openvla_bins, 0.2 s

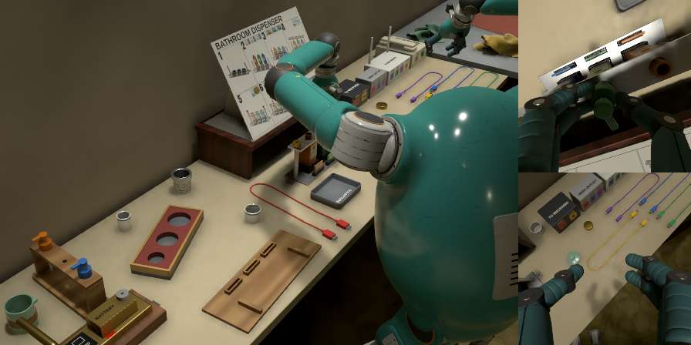R 561 -378 1817, -10 39 92, 98 -10 15, 50, tips 0 -34 146, 12 33 147, -12 33 147. L 190 -160 1776, -1 85 53, -90 23 -38, 22, tips 0 20 145, 12 -19 146, -12 -18 146. Base. Camera 969, 0 -84 -54

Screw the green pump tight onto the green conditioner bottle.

128 128 128 128 128 128 101 128 128 128 128 128 128 128 128 128 128 131 130 128 128 128 13 128 124 127 128 131 127 128 131 127 128 128 128
